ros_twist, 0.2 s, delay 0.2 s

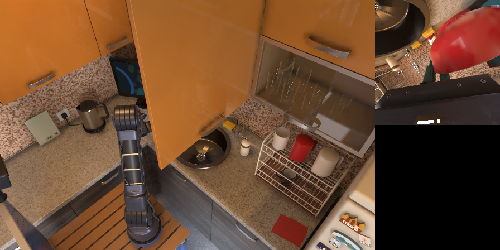R 686 280 195, 94 -9 -32, 19 93 31, 10. Camera -116 -770 1555, 46 50 -73, 71 -71 -4

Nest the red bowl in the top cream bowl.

twist: {linear: {x: 0.007, y: -0.103, z: 0.219}, angular: {x: 0.04, y: -0.04, z: -0.08}}
gripper: {position: 0.000}
